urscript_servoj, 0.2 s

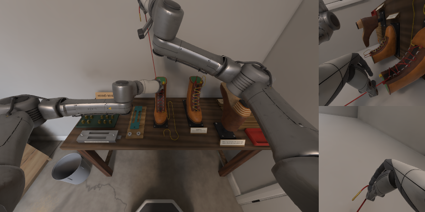R joints 86 33 -54 96 -11 -50 60, 745 76 640, 95 20 -22, 12 42 90, 0, tips 17 39 125, 20 52 123, 7 48 68, -11 46 61. L joints 66 54 -74 120 2 -37 3, 685 28 291, 95 -7 -31, 7 100 0, 5, tips 17 -35 122, 18 -66 124, 7 -47 80, -11 -43 71. Torso joints 672. Base. Head 0 42. Camera 141 1 617, 74 0 -67, 0 -100 0
servoj([1.4930, 0.5711, -0.9407, 1.6693, -0.1962, -0.8769, 1.0479]) # right
rq_move(255) # right
set_thumb([0.017, 0.039, 0.125]) # right
set_index([0.020, 0.052, 0.123]) # right
set_middle([0.007, 0.048, 0.068]) # right
set_ring([-0.011, 0.046, 0.061]) # right
servoj([1.1596, 0.9480, -1.2992, 2.0978, 0.0344, -0.6402, 0.0607]) # left
rq_move(242) # left
set_thumb([0.017, -0.035, 0.122]) # left
set_index([0.018, -0.066, 0.124]) # left
set_middle([0.007, -0.047, 0.080]) # left
set_ring([-0.011, -0.043, 0.071]) # left
set_torso([0.672])
set_base([0.000, 0.000, 0.0000])
set_head([0.0000, 0.7322])

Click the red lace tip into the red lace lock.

servoj([1.4954, 0.5720, -0.9421, 1.6695, -0.1919, -0.8773, 1.0450]) # right
set_thumb([0.019, 0.054, 0.120]) # right
set_index([0.021, 0.048, 0.121]) # right
servoj([1.1584, 0.9477, -1.2991, 2.0975, 0.0334, -0.6399, 0.0608]) # left
rq_move(243) # left
set_index([0.019, -0.066, 0.124]) # left
set_ring([-0.011, -0.043, 0.070]) # left
set_base([0.000, 0.000, -0.0001])
